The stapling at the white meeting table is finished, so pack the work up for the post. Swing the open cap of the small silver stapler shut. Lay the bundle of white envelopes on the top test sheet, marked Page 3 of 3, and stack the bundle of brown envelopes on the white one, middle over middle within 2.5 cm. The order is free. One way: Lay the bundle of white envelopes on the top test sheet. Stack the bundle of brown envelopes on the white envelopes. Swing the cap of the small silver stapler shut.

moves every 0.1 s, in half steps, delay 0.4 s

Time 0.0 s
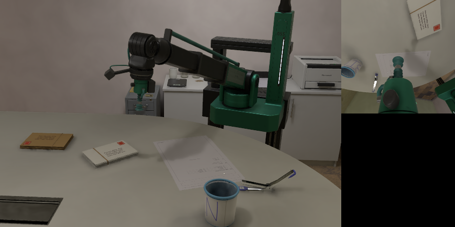C521 R479597511492600495458502591040e494558534

hold
R494508506498502501500
R486524513496504501500
R478538522491512503500
R473546526487522504500
R472550530484530503500
R470552531482532504500
R468552532482534502500
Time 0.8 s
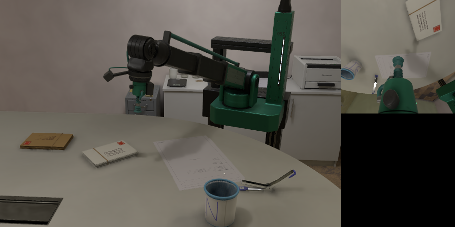C521 R477600513491599493460503592040e493560536

R468552530482534502500
R467552532481534500500
R465550535483534499500
R464548537488534496500
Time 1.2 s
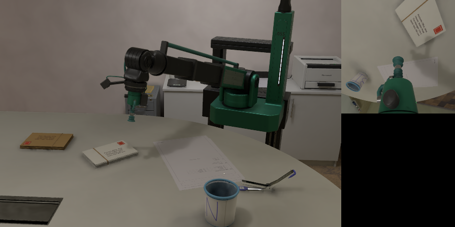C521 R471611519486598484480513597040e491570546

R460546539495534491500
R458542539501530489500
R459536541504526488500
R467526534506518492500
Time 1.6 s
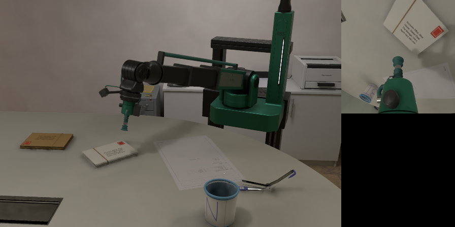C521 R464622526481595476505526597040e488581557

R478516522505510496500
R487508513
hold
hold
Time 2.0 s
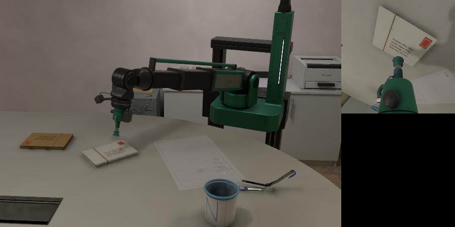C521 R456630535484597479526524593040e480589563

hold
R496510495505500496460
R492518490508500493500
R489528485514500487500
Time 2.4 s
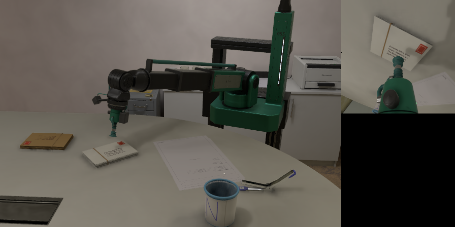C521 R454631537484597482529523593040e477590565

R489532485520500483500
R491534486521500482500
R495534491518500485500
R497528497511500490500
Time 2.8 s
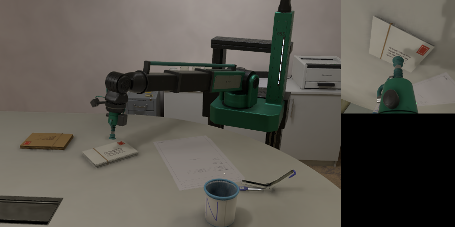C521 R453634536488598485530518594040e475592563

R497524499
R500520500
R502516499
R500506500
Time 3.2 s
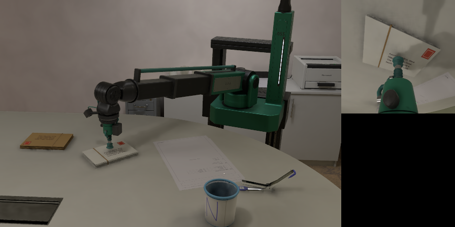C521 R451642534500600500531500595000e467598553

R500500500
R499480498
R500460500
R500464500
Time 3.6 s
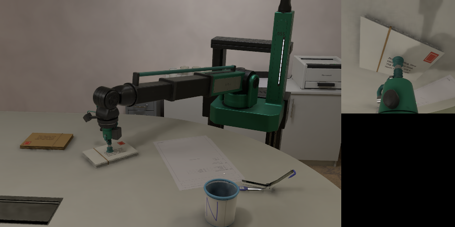C521 R451644534500600500531500595000e466600553

R500484500
hold
hold
R517490501
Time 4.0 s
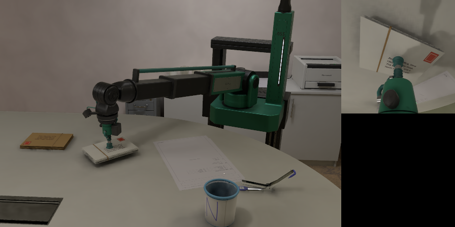C521 R451639534500600500531500595000e466596552

R538482500500502500500
R567476498500508500500
R590476497500512500500
R605480498500516500500
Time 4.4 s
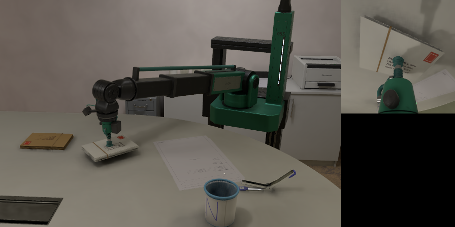C521 R451638533500600500531500595000e466595552

R611488498502518499500
R611494498502518499500
R611498496500516500500
R611500498500516500500
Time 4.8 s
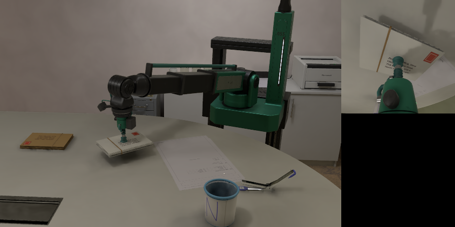C521 R469633533500600500539500592000e483590553

R611500496500516500500
R613500496499518498500
R611502496499518498500
R599508498500514500500
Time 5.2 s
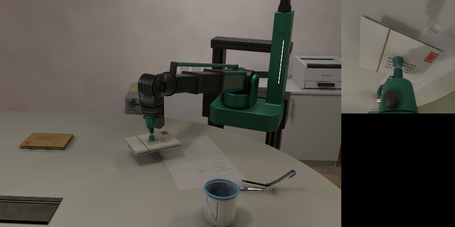C521 R490633532500600500548500588000e500590553

R582514500500508500500
R549518500
R521518499
R504512499
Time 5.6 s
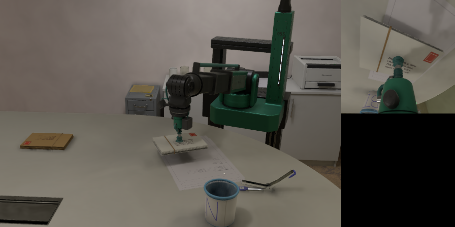C521 R513633531500600500559500581000e520591553

hold
hold
hold
R499512498
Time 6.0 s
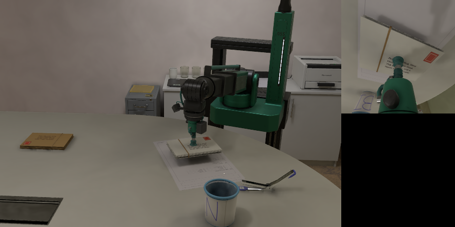C521 R522637531500600500561500579000e531594553

R499526498
R499528498
R500524500
R500518500
R500516500501502502530
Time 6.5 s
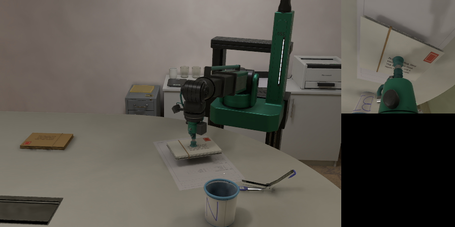C521 R522638531500600500561500579000e531595553

R500510500
R500504500500500500500
hold
hold
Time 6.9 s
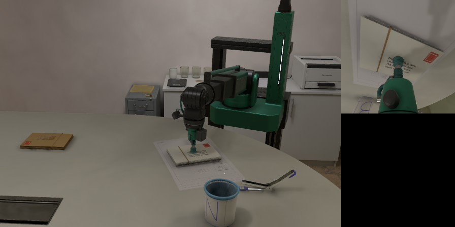C521 R522643530500600500561500580000e531600553

hold
R500500500
hold
hold
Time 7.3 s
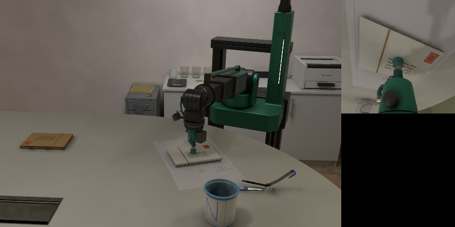C521 R522644530500600500561500579040e531601553

R498480501498500501500
R492460501494502502500
R473438507489504504500
R451426510483510506500
R429434515479518507500
R413454519479526507500
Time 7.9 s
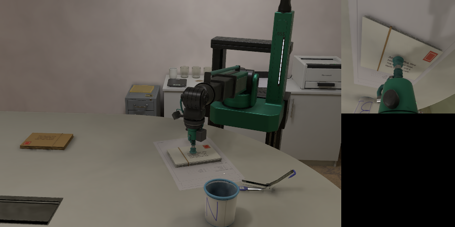C521 R522642530499600499561501579040e531599553

R405476519479532507500
R405488519479532507500
R407496519479532507500
R407500519479532507500
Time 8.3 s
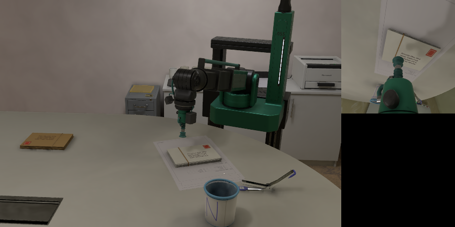C521 R510628533494599487568513572040e525588560

R405502519479532507500
R403500520477532508500
R406500521477532506500
R405500519477532506500
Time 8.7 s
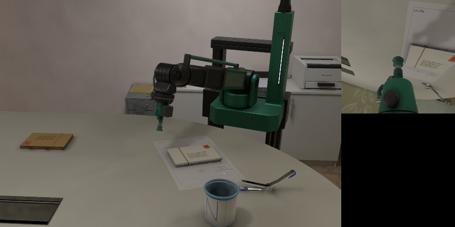C521 R491626537485596475582526552040e512586569

R407500519479530505500
R403500520479530505500
R401500521478532503500
R398500522479532501500
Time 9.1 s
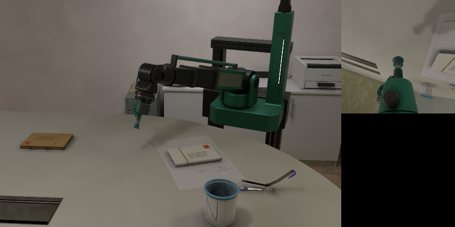C521 R471626542474590465589536527040e499589577

R400500521489532493500
R398500522499532485500
R399500519506532479500
R405500519508530478500
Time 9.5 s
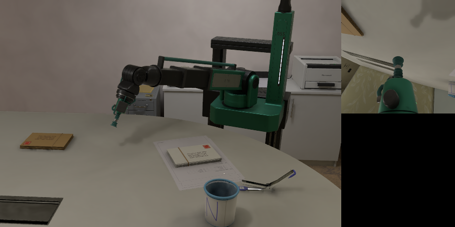C521 R451626546463583458591541500040e486592584

R405502519507530477500
R407504519507530477500
R401508521509530478500
R403512520510526480500
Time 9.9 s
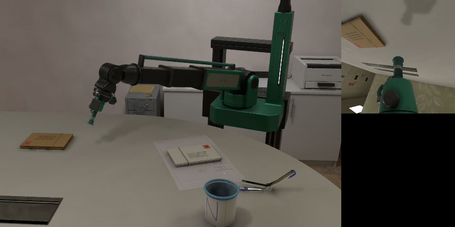C521 R429626551464587466593530478040e468591585

R411516517511520482500
R419518517509514484500
R445516512508506491500
R471510508
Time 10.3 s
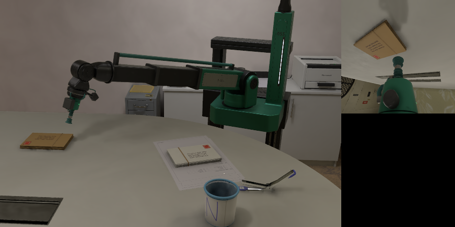C521 R409627556472594478590517460040e444588582

R490504501502500499500
hold
hold
hold
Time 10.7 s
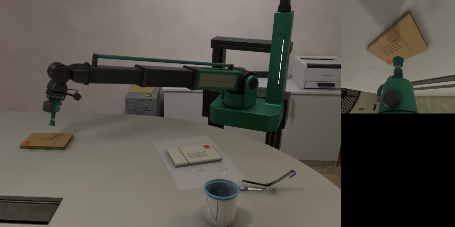C521 R395631559480597485588511453040e425589581

R497508497503500497460
R489520493506500492500
R484530491511500484500
R484534491516500478500
R489534491516500478500
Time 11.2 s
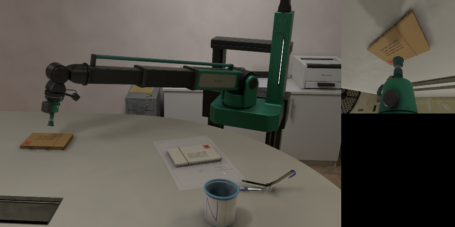C521 R394631559480597486588511453040e423589580

R493532492513500483500
R497530497509500489500
R497526499504500494500
R500518500
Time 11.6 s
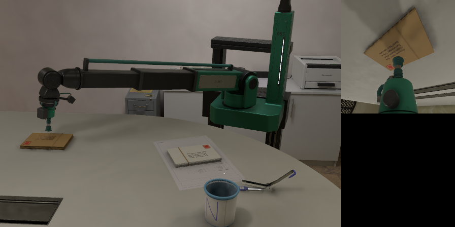C521 R391637557493600494589504454000e413594574

R500514500
R500506500
R500498500
R500478500
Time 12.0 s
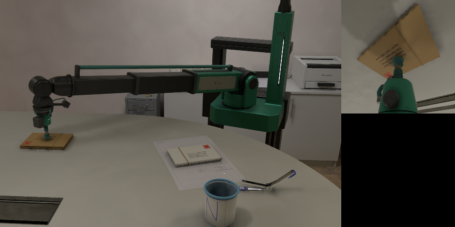C521 R390643557500600500589500454000e410598571

R500458500
R500464500
R500486500
hold
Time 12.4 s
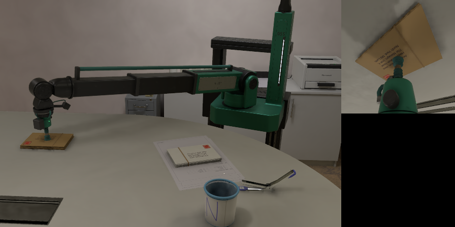C521 R390644557500600500589500454000e410599571

hold
R514486497
R532474494500498500500
R558464489500496500500
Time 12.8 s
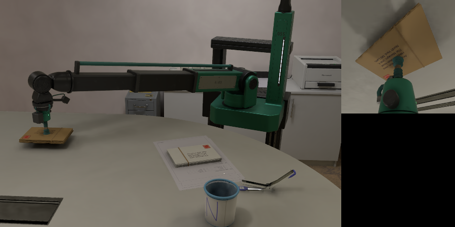C521 R390638557500600500589500454000e410594571

R580462486500496500500
R594468483500494500500
R604480482500492500500
R606490481500490500500
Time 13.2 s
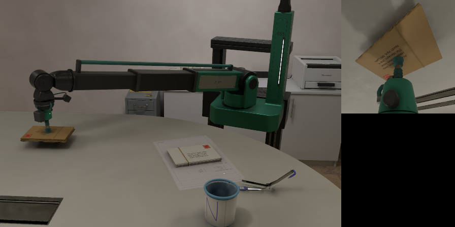C521 R393636556500600500589500454000e413592571

R607494481500490500500
R607498481499492498500
R606500481499492498500
R606500481502492499500
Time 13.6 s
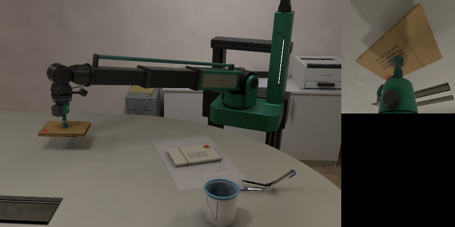C521 R412630552500600500591500458000e431587568

R609500480502492499500
R607500479500492500500
R607500481500490500500
R607498481500490500500
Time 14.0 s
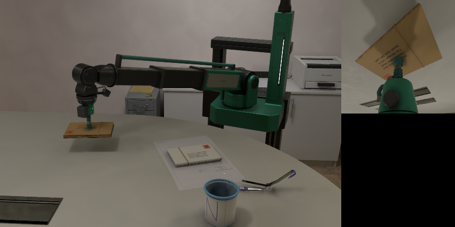C521 R434629548500600499593500464000e451586565

R606498481499492498500
R607500481499492498500
R606500481500490500500
R606498481500490500500
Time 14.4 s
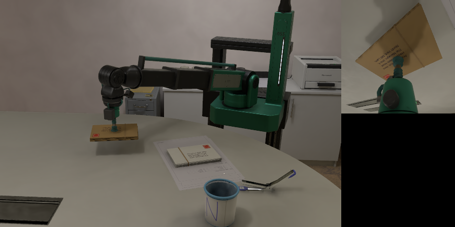C521 R457629543500600500595500470000e473587562

R607498481500492500500
R607500481499492498500
R606502481499492498500
R605506479500492500500
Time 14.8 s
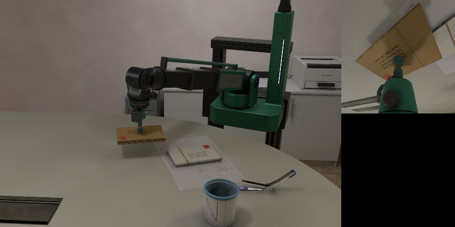C521 R479629539500600500597500477000e493587559

R601514481500492500500
R585530484500494500500
R562542490499496498500
R536540494
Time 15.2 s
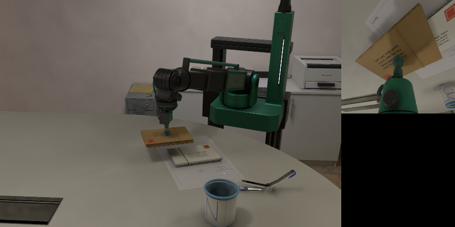C521 R502629535500600500598500483000e513587556

R516532497
R504524499
R500518500500500500530
hold
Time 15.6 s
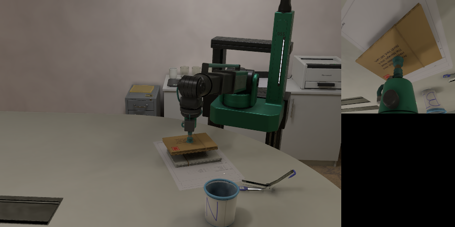C521 R521636531500600500599500487000e530594553

hold
hold
hold
hold
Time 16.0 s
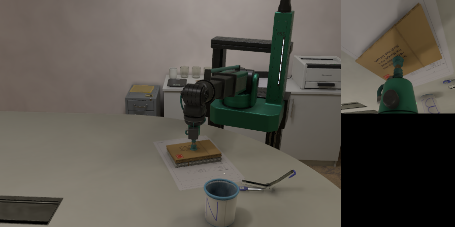C521 R522640530500600500599500487000e531597553

hold
hold
R502484499498500501500
R507464496494500502500
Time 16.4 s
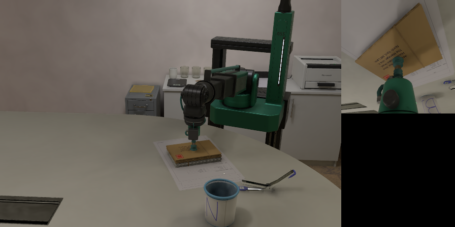C521 R522641531500600500599500487040e531597553

R519442487487500504500
R537430477479502507500
R557436464471506508500
R573454452467508507500
R583474447467508507500
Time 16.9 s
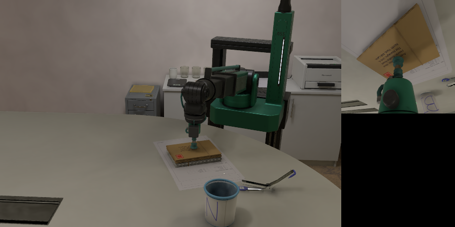C521 R523637530500600498599500487040e532595554

R587488445467508507500
R581496447468510511500
R578500448470510517500
R581502447477510520500
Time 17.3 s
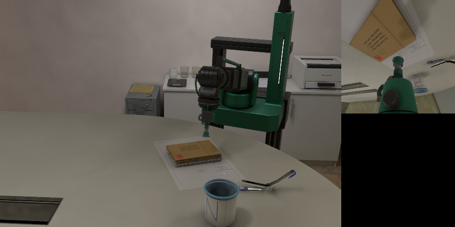C521 R533625523494598479599503483040e544585556

R587502445488512521500
R587500445505514520500
R583502447518514517500
R581502445527516516500
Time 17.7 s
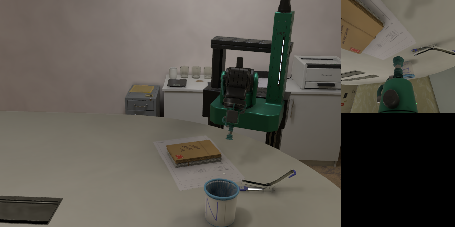C521 R550623511483590459597507476040e563587555

R576504449529516516500
R566504459523512511500
R552504468516508505500
R533504478511504501500
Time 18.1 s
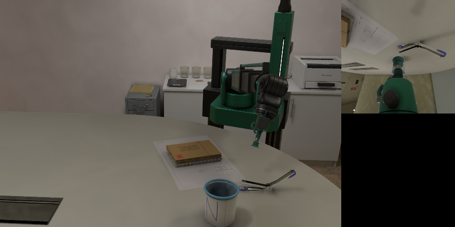C521 R571623498465587465591523467040e590588537

R517502488
hold
R502500499
R500500500
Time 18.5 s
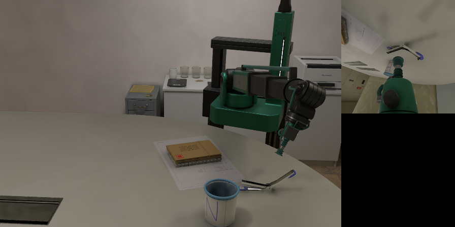C521 R583624490457588481587534464040e603587522

hold
hold
hold
hold
hold
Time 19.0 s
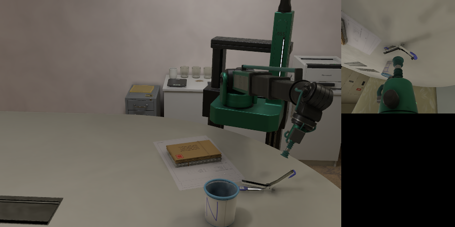C521 R585625489457589482587534464040e603588521

R506510498504502507500
R512522498507504515500
R518532496510506522500
R520534495512508530500
R519532494513510533500
R519534494514510535500
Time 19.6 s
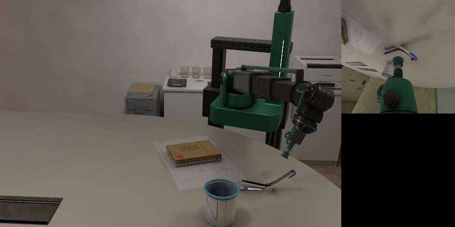C521 R585626489455588484585538464040e604588521

R518534490512510534500
R516532484511510532500
R511526475508506523500
R504522469504504513500
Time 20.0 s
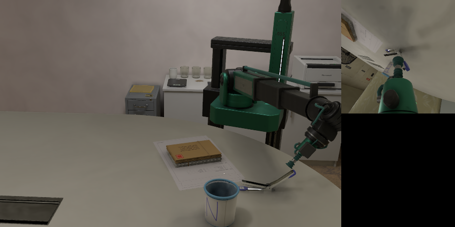C521 R589633488436577495573558463040e615598515

R494516470
R487510475
R478504486
R473500496
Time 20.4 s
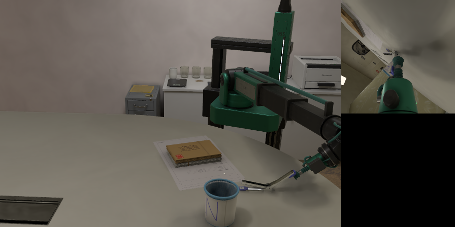C521 R592639483422563504558574465040e625610507

R473500501
R477498501
R484494501
R488488502
